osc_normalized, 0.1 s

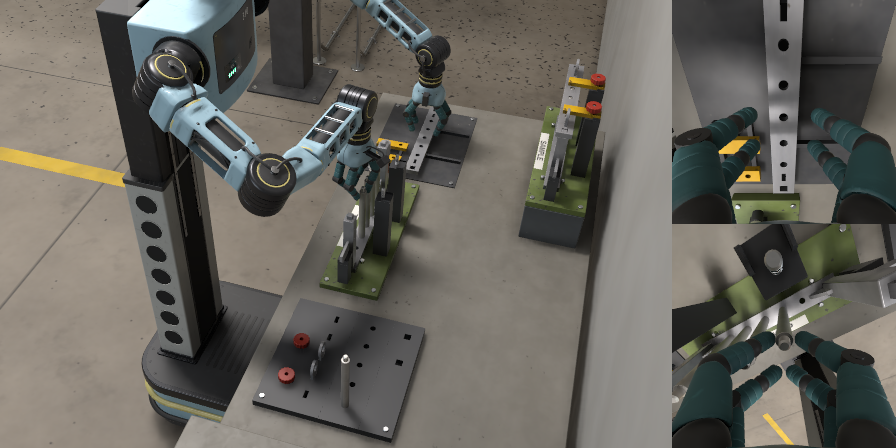R 397 -29 149, 2 -3 -100, -45 -89 2, 17, tips 19 -15 130, 19 18 131, -19 10 129, -19 -10 128. L 466 386 50, 0 0 -100, 100 -1 0, 50, tips 18 33 131, 19 -33 131, -19 -33 131, -19 33 131. Base. Camera 779 -1359 1319, -23 70 -68, 95 31 0

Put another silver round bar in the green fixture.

[-0.001, -0.014, 0.044, 0.000, 0.000, 0.000, 0.56, 0.000, 0.008, -0.006, 0.000, -0.016, 0.000, 0.000, 0.000, 0.000, 0.000, 0.000, 0.000, 0.000, 0.000, 0.000, 0.000, 0.000, 0.000, 0.10, 0.000, 0.000, 0.000, 0.000, 0.000, 0.000, 0.000, 0.000, 0.000, 0.000, 0.000, 0.000, 0.000, 0.000, 0.000]
